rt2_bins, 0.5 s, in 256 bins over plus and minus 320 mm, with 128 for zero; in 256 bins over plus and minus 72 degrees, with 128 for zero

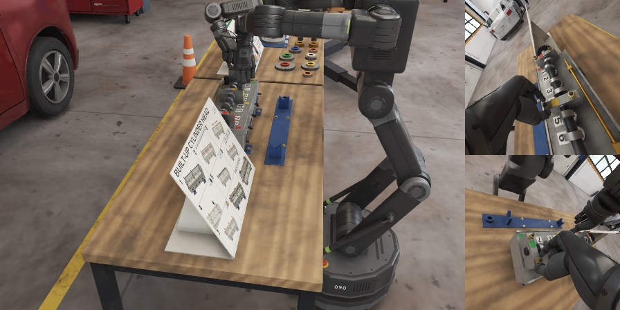R 530 -141 188, 0 1 -100, -75 66 0, 8, tips 15 31 125, 15 64 126, 7 43 74, -10 40 66, -21 39 60. L 460 52 189, 0 0 -100, 16 -99 0, 9, tips 15 -30 125, 15 -64 126, 6 -43 74, -10 -41 66, -22 -39 60. Base. Camera 190 1529 860, 17 -82 -55, -98 -19 -1

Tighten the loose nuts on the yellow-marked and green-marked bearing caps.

0 128 128 128 127 128 142 255 128 130 128 129 125 128 128 128 128 128 128 128 128 128 128 128 127 128 128 128 144 255 128 126 128 129 132 128 128 128 128 128 128 128 128 128 128 128 128 128
